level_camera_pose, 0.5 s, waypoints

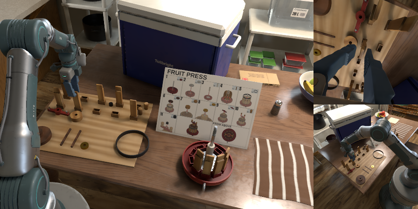R -367 810 986, 0 100 0, 19 0 98, 27. Base. Camera 1706, 2 67 74, 100 -2 0
R408702496500600500519500598027 B500500500

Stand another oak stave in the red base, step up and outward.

R408712496
